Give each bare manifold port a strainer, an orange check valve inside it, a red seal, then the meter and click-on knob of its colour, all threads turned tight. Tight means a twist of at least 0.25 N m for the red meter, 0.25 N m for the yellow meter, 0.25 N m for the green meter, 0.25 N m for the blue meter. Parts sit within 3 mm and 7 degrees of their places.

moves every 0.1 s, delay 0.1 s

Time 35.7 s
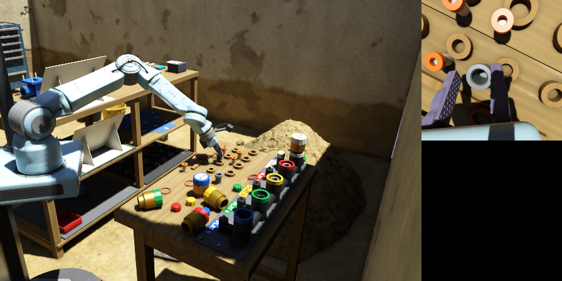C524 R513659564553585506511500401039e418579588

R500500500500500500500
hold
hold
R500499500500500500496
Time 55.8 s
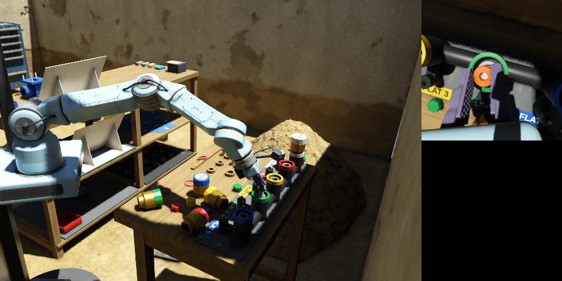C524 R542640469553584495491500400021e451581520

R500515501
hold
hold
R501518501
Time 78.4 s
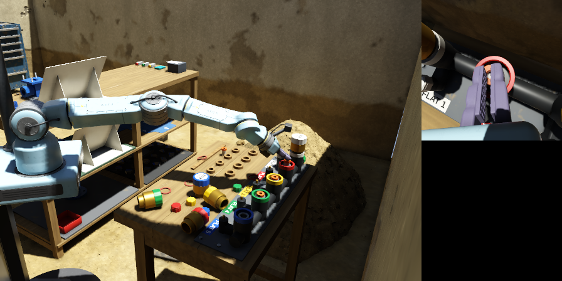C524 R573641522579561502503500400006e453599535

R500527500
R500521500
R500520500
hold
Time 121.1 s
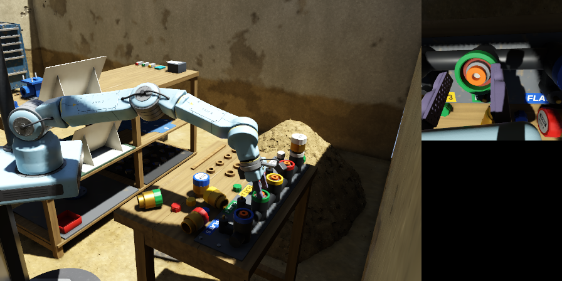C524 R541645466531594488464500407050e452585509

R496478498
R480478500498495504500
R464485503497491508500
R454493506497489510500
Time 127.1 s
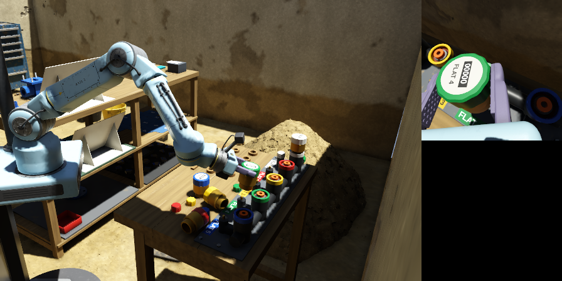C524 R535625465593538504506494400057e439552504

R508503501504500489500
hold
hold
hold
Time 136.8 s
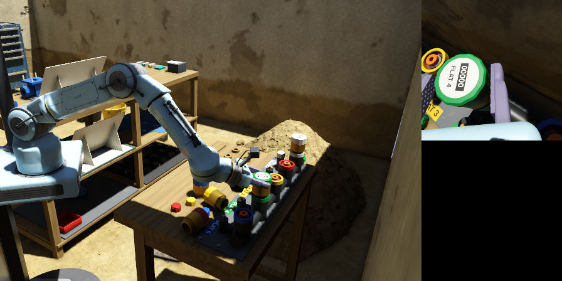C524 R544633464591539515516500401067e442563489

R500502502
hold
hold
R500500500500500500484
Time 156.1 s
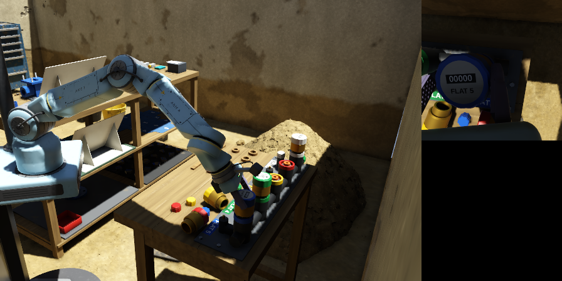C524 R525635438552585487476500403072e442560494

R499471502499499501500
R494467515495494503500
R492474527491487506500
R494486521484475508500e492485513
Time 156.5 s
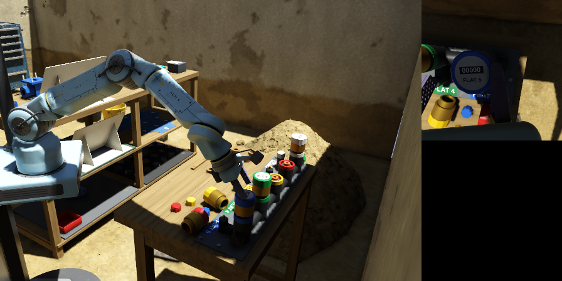C524 R525626441550585487479497402072e440556498

R497497506478463507500
R499500498476457506500
R500500500475456506500
R501500500475455507500
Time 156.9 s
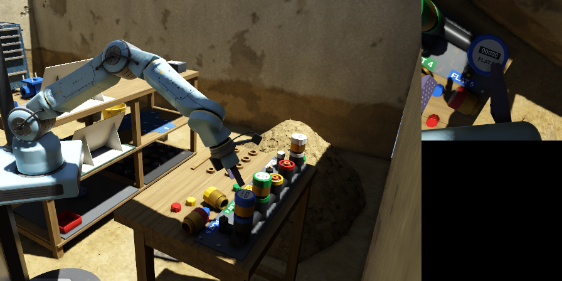C524 R523622446547587486530469410072e437551500

R500500499474454507500
R500499500474454507500
R499500501474455507500
R495505516480464507500
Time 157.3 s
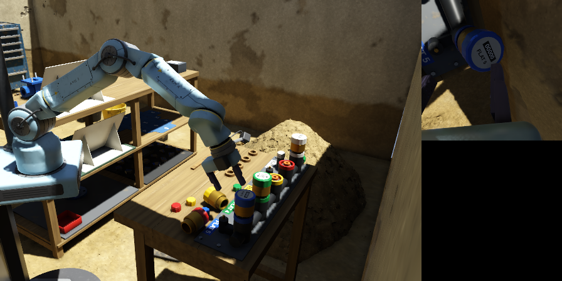C524 R523622446547587486580451466072e435549496

R490510534487477508500
R487514546490484509500
R486518547491486510500
R486521543492486510500e501500536
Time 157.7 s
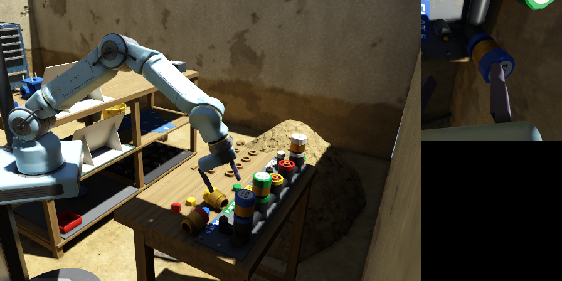C524 R520626459542590485591460513072e434546504

R487522543492486509500e503504537
R488524543492485509500e503507538
R487525542493485510500e503509535
R487528540494485510500
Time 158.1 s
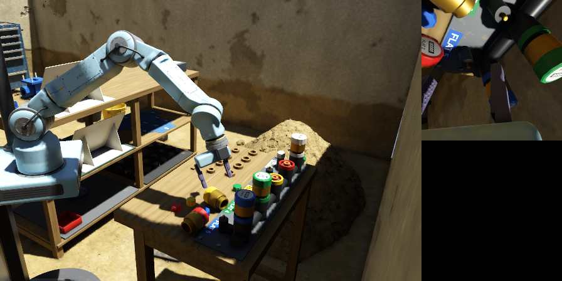C524 R515635478532593482590476537072e436547520

R488529539494485509500e503514532
R490529534494485510500e505517530
R493526526494485510500e506517520
R496517513497490507500e504511510
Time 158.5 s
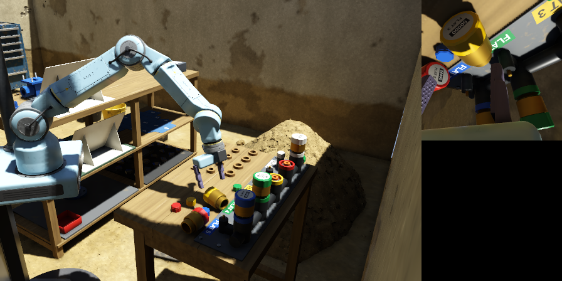C524 R511648495522596480581494559072e438553533

R498507505499496502500e502504503
R500500500
hold
hold
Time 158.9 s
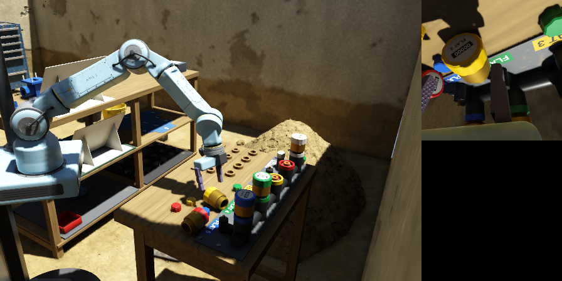C524 R510652498518596479575500566072e439555535

hold
R501518497501500501500
R502534494
R502531494501501501500
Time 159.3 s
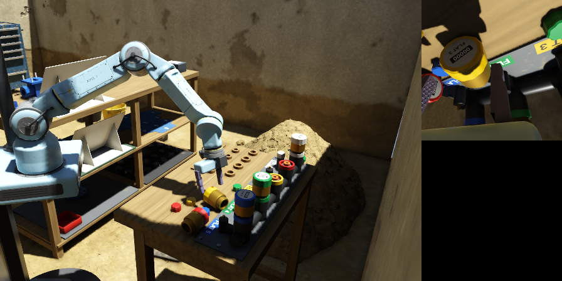C524 R510657497518596480575500566072e440557535

R500514498
R498505498500500500500
R497502497
hold
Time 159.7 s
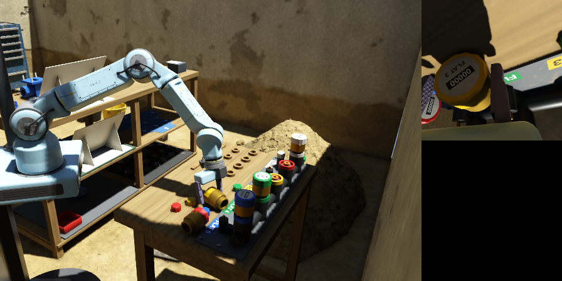C524 R510663496517597480576500566072e443562533

hold
R500500500500500500478
hold
R500500500
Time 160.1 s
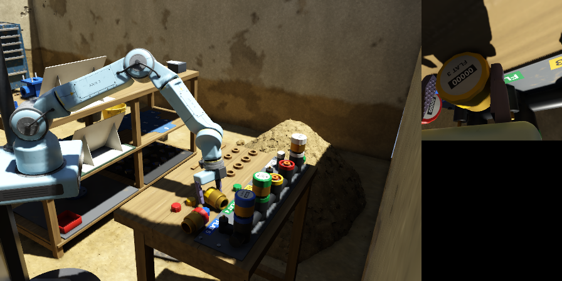C524 R509663495517597481575500566063e443562532

hold
hold
hold
R500500500500500500490
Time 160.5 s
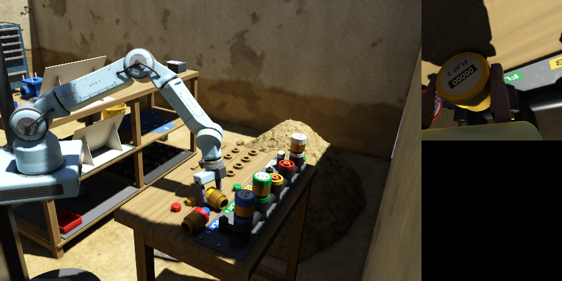C524 R509663495517597480576500566056e443562532

hold
hold
hold
hold
R500489500
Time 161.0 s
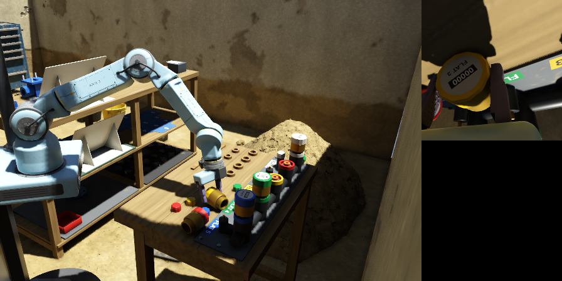C524 R509663495517597480576500566056e443562532

R501477500501500499500
R504468499502501492500
R507469499504505486500
R505480500508522486500
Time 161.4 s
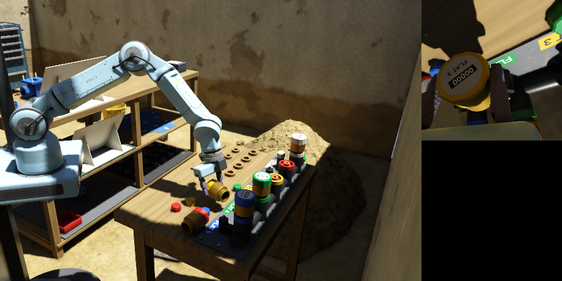C524 R511654495525595483576492564056e440556531

R502493500513539490500
R501500501516547492500
R500499500516549492500
R499498500516549492500
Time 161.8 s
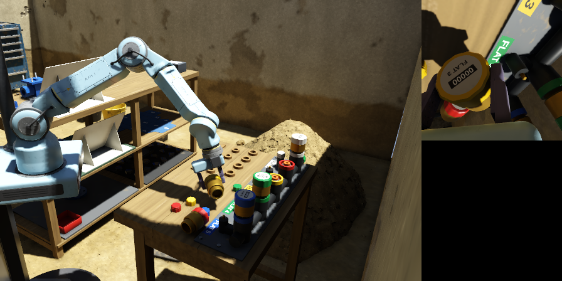C524 R512651495530594483595470508056e438553534

R500499500517549492500
R500499499517549492500
R500499500517549492500
R499500501517549492500
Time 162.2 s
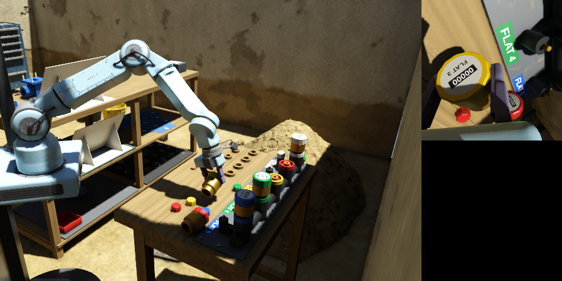C524 R512651495530594483568466435056e438557540

R501497500516546492500
R508486498513530488500
R517475498509510484500
R523470496507502482500
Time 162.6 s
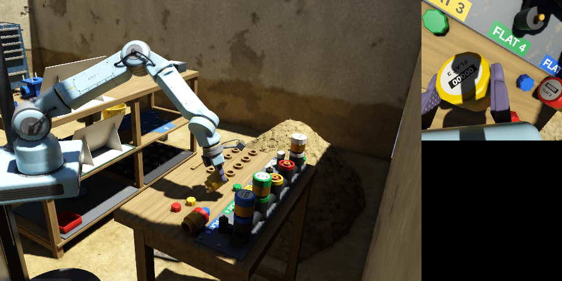C524 R514647495538591484518476405056e438558543

R527471496506501482500
R530472497506500482500
R530473496507500482500
R530477496507500483500
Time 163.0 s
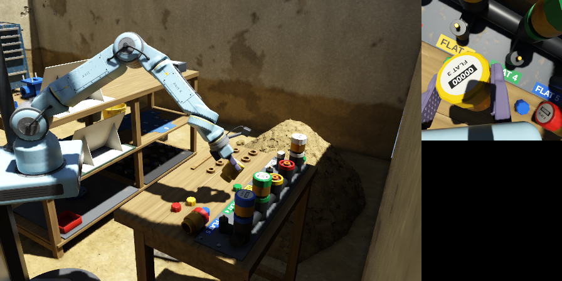C524 R526636493561579490511480403056e436550532

R530480496507499483500
R529484497507499484500
R529487497507499484500
R529490499507498484500
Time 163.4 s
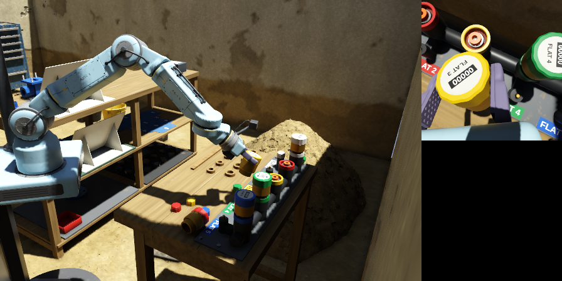C524 R539628491578562497506488401056e437549521

R530493499507498482500
R526499500508498482500
R520504502509498482500
R512504501507498486500
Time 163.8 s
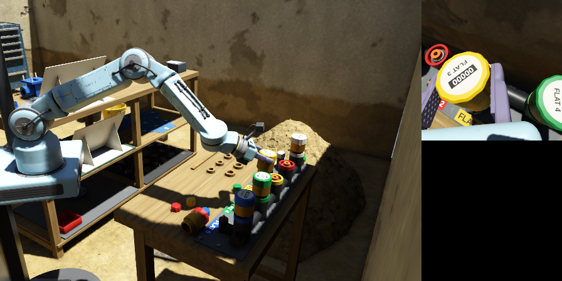C524 R551627490592540504506497400056e443559520

R505501500
R501499501500499498500
hold
hold
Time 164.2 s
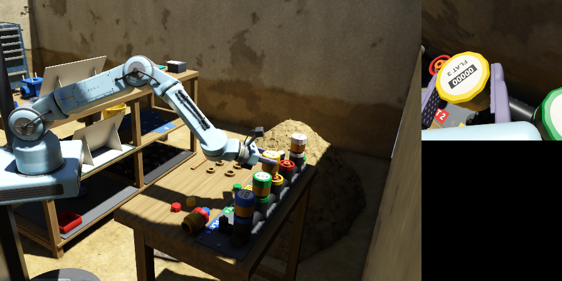C524 R554628490595530507507500400056e446565518

R508502502501500500500
R515505505
R513507504501500501500
R506504502
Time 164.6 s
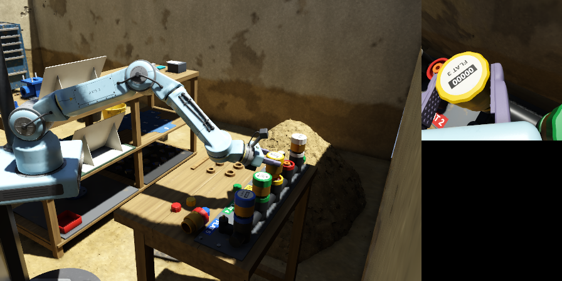C524 R558630491595531507507500400056e447568518

R501503499
R500504500
R500504500
R499502500
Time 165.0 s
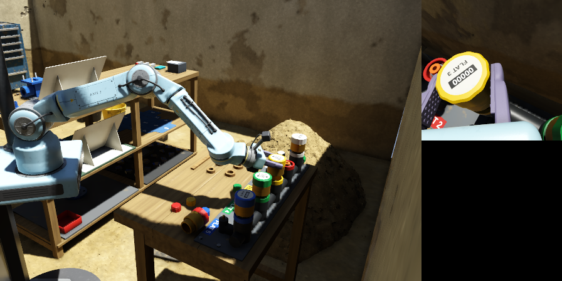C524 R559632491595531507507501400056e448571518

hold
R500502501
R500502501501500500500
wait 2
R498502501501508500500
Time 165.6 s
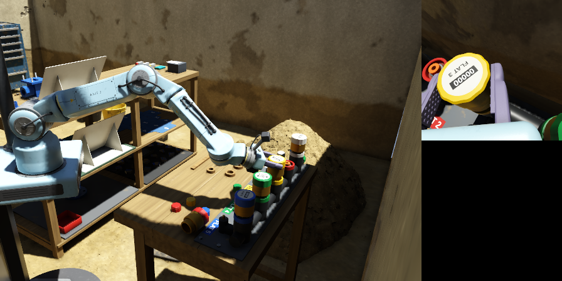C524 R559632491595531507507500400056e449571518

R496502501501517500500
R495502501501519500500
R496503502501517501510
R497503502501511501500
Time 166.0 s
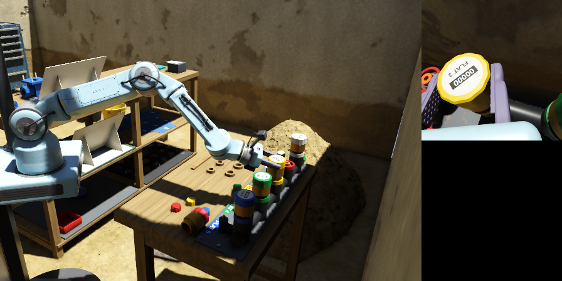C524 R557632490594530485484500401056e448572529

hold
hold
R500499502
R500485501
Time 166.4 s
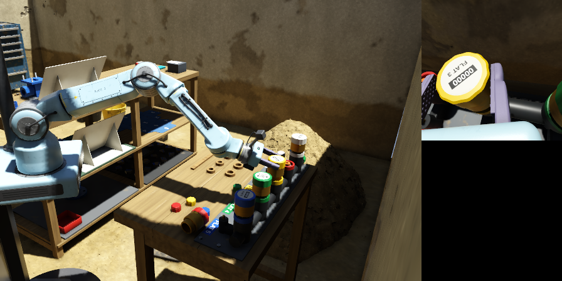C524 R557632490593531478477500403066e448574535

R500471500500499500500
R501476501500492502500
R502492502500485504466e498478457
R503501500500482505500
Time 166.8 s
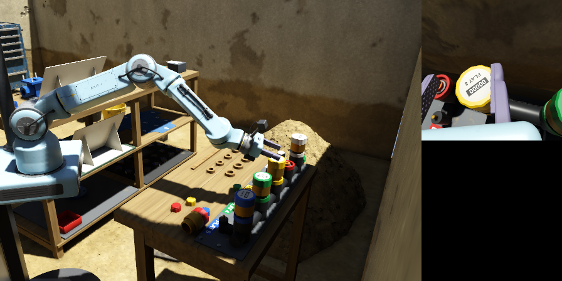C524 R557624491593533486485500401066e446567530

R502501502499482505460
R502500504499482505460
R502502503500482506467e501502467
R500502500500488504500
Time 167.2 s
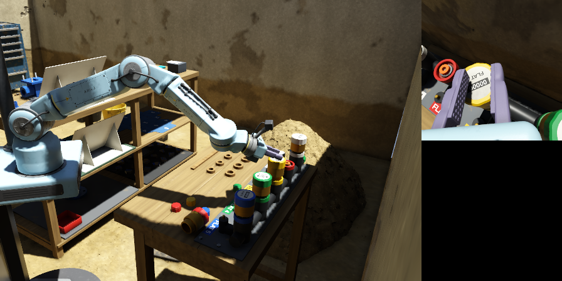C524 R558624492591540511512500401021e445562512

R499502500500495502500
hold
R500501499500500500491
R500501499
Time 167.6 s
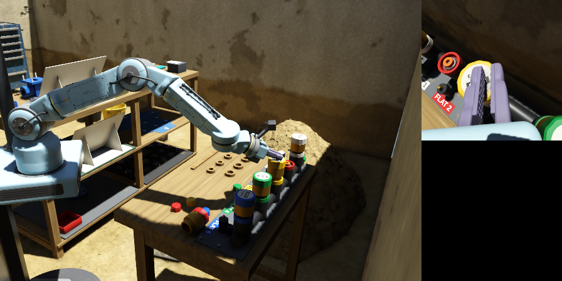C524 R558624492589542518519500402007e445563507

hold
hold
hold
R500505500
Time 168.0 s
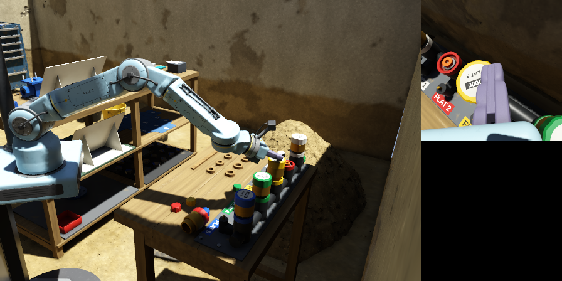C524 R558624492589542518519500402000e445563507

R499511500
R490510504
R479506510
R482507521
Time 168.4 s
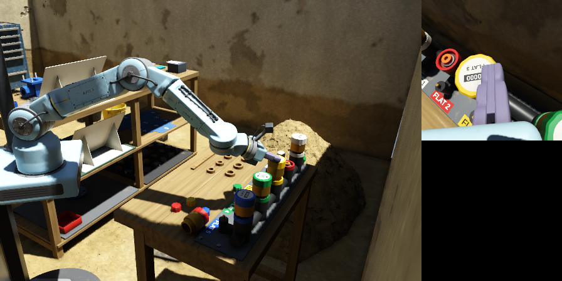C524 R555626493589541517519500402000e445563507

R494507529
R511507527
R524506517
R526506499
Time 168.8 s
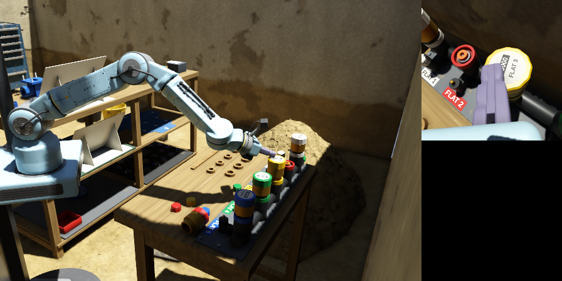C524 R556626502590541517519500402000e444560514

R521506483
R506506474
R490506472
R476507485
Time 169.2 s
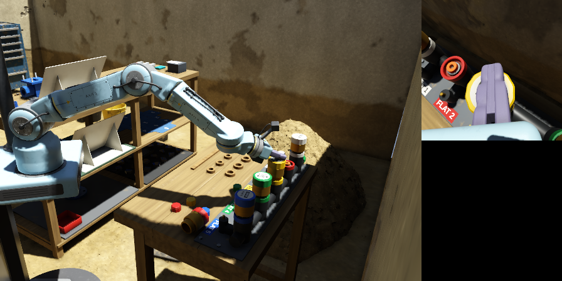C524 R561627496590541518520500402000e447567508

R471507501
R480507518
R493507528
R510507526
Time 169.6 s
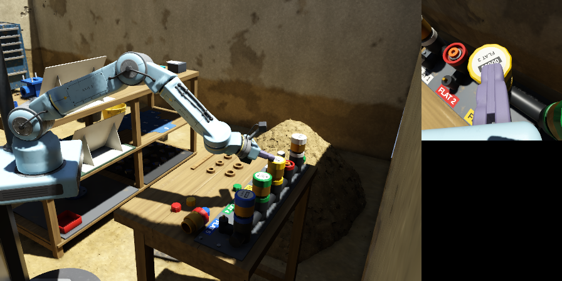C524 R552627497590541517519500402000e443560510

R524506518
R526506499e511523487
R520506483e510522479
R505506474e504510481
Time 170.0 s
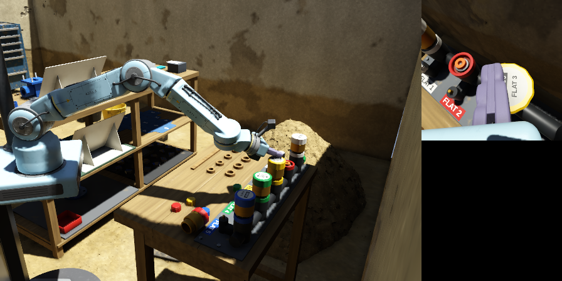C524 R561627501589541518519500402000e446565511

R490506473e497495485
R477507485
R471507501
R480507518
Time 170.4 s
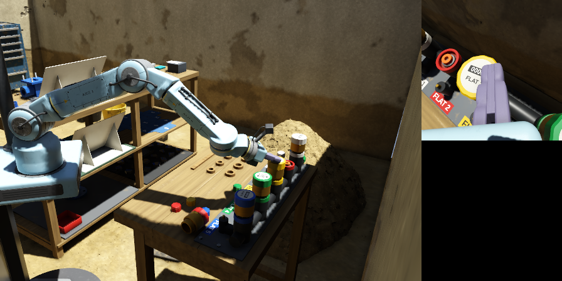C524 R556627493590541518519500402000e445564505

R493507528
R511507526
R524506517
R526506499
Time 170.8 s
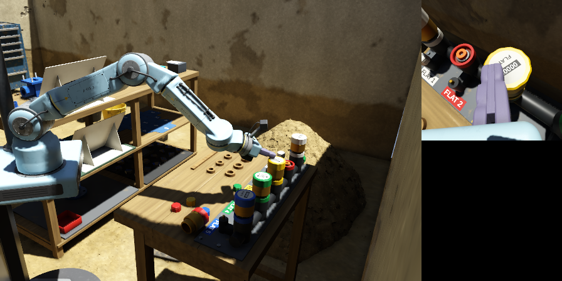C524 R556627502590541517519500402000e444560512

R520506483
R506506474
R491507472
R487506480
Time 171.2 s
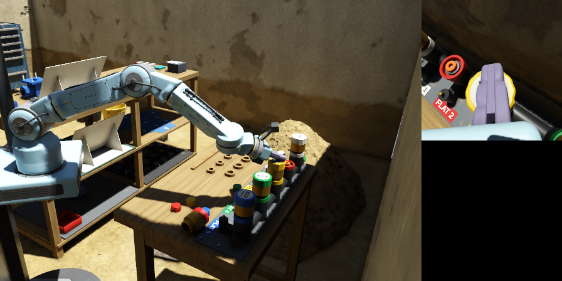C524 R561628496589541518520500402000e447567507

R492506491
hold
hold
R489507501
